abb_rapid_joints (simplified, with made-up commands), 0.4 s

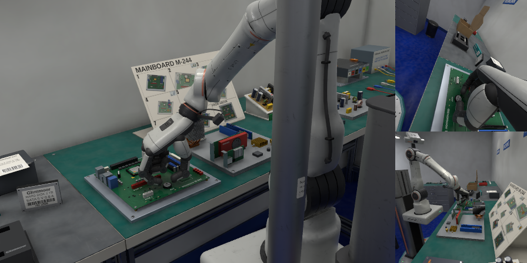R joints -2 -4 133 32 61 -125, 424 151 14, 1 1 -100, 18 98 1, 9, tips 24 45 155, 25 88 157, 9 62 105, -14 57 94, -31 56 84. Torso joints 423. Base. Camera -427 494 534, 82 -43 -38, -48 -88 -4
MoveAbsJ [-2.2,-3.6,133.0,32.0,61.4,-125.3], v10, fine, tool0;
g_MoveTo 9.1;
Set_thumb [24.1,44.7,154.7];
Set_index [25.1,88.3,156.9];
Set_middle [8.9,61.9,105.3];
Set_ring [-14.3,57.3,93.9];
Set_little [-30.8,55.6,84.2];
Set_torso [422.6];
Set_base [0.0,0.0,0.0];

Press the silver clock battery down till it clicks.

MoveAbsJ [-2.2,-3.9,133.2,31.9,61.4,-125.3], v10, fine, tool0;
g_MoveTo 0.6;
Set_thumb [24.2,51.4,154.7];
Set_index [26.1,78.9,157.1];
Set_middle [8.9,62.2,105.2];
Set_ring [-14.4,57.2,94.3];
Set_little [-30.5,56.3,83.6];
Set_base [-0.2,0.2,0.0];
